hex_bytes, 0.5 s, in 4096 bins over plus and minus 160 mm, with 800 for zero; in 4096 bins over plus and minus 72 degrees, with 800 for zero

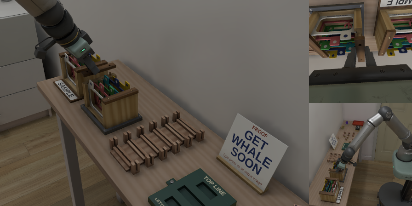R -175 471 858, 38 88 29, -61 0 79, 20. Camera 612, 1 57 82, 100 -2 0

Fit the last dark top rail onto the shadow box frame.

8557FE885800800800E80
